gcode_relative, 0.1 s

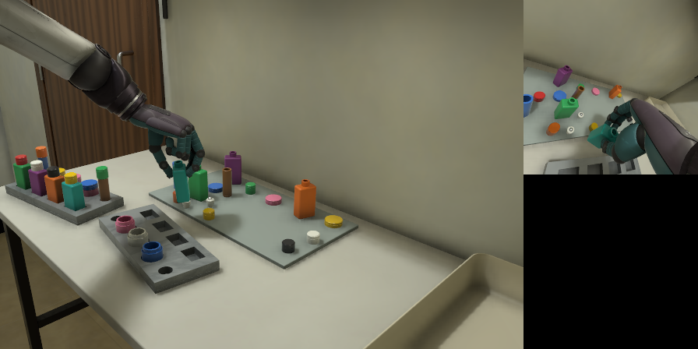R 550 86 113, 7 -10 -99, 76 -63 12, 19, tips 15 30 124, 23 64 125, 6 64 125, -10 42 56, -22 42 51. Base. Camera 32 -572 430, 70 61 -37, 66 -75 1

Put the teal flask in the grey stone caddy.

G91 G1 X-7.9 Y9.0 Z-1.8 A-0.8 B-0.1 C4.1 S4.1
